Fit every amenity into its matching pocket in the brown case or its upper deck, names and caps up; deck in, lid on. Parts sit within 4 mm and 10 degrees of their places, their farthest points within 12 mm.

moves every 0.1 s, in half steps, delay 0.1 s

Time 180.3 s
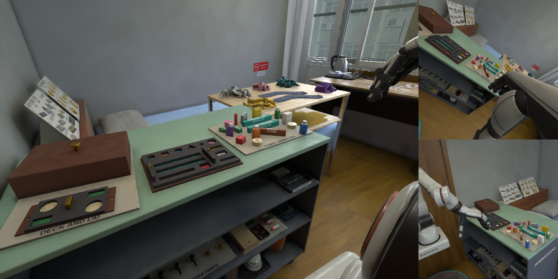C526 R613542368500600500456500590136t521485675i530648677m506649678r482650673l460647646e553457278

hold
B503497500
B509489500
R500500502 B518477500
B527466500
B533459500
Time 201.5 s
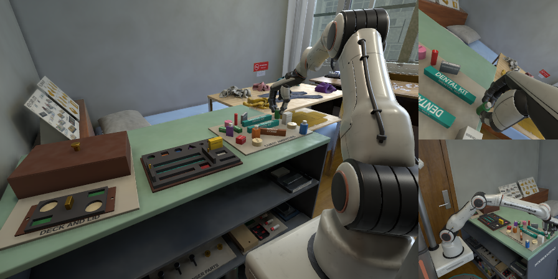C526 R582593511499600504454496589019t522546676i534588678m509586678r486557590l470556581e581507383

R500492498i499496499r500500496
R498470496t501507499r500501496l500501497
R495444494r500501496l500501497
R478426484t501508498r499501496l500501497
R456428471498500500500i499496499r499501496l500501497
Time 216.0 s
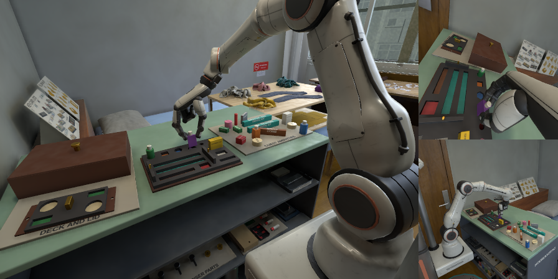C526 R476588438504599488400504503026t521543676i534591678m509590678r486561580l469560572e548491361

hold
hold
R498502500498500502500i499496499
R496506500498500504500
R498506500498500502500
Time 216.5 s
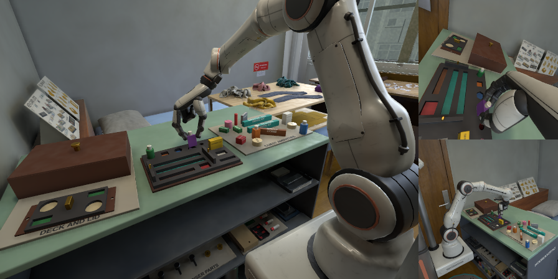C526 R476588438503599487400503503026t521543676i534591678m508590678r486561580l469560572e548492361

R500502500
R498502502
R498500504502500502500
R502502500506500503500
R505502493511500505500
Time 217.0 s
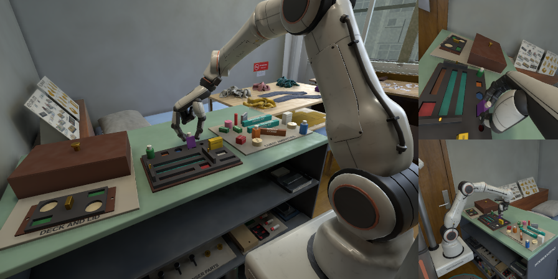C526 R475590439502599487400502503026t521543676i534591678m508590678r486561580l469560572e547492362

R505504489513500507500
R505504489513500507500
R505506491513500507500
R505508491511500505500
hold
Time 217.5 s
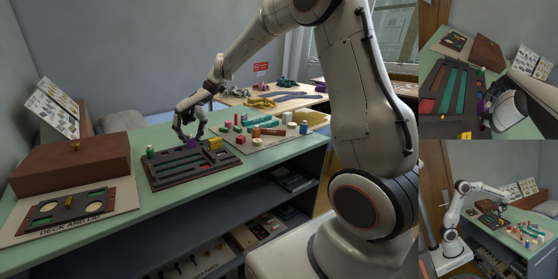C526 R476591437497600498400497503026t521543676i534591678m508590678r486561580l469560572e550489357

hold
R502498498
hold
Rt500505499i500497499
Rt500502500i500499500m500499500
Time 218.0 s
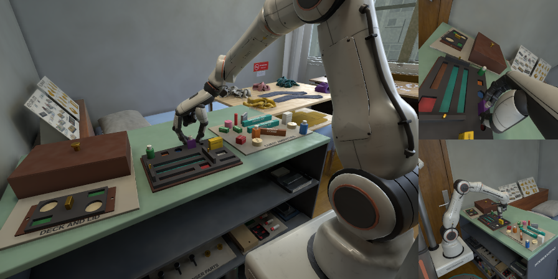C526 R476592437496600500400496503026t521543676i534591678m508590678r486561580l469560572e551488355

R502500498t500499500i500501500m500501500
Rt500499500m500502500
Rt500498500i500502500m500502500
Rt500498500i500503500m500503500
Rt500495500i500505500m500505500r500499502l500499502
